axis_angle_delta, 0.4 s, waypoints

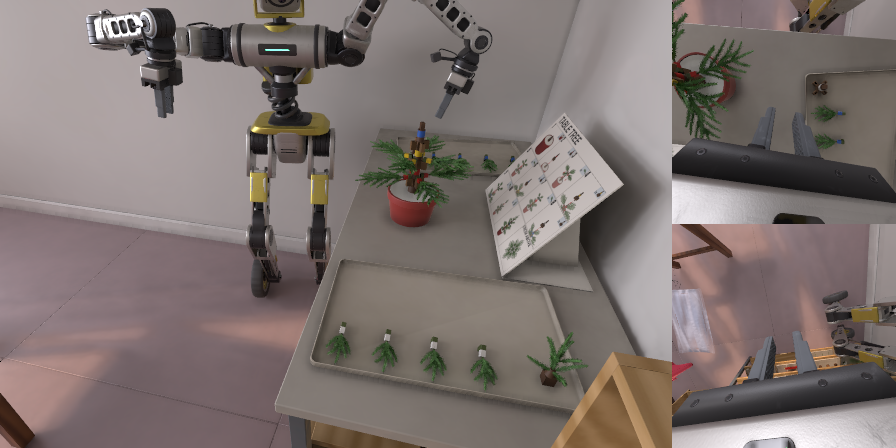R 396 -252 1050, -2 -16 -99, -99 12 0, 25. L 227 497 1012, 0 -32 -95, -95 30 -10, 25. Base. Camera 1374 242 1376, -83 -4 -56, -5 100 1

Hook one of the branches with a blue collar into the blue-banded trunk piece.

right position: 0.0 0.0 0.0; rotation: 0.87 0.47 0.11 0.1
left position: -7.4 1.9 -3.9; rotation: 0.07 0.18 -0.98 35.1
base: 0.0 0.0 0.0
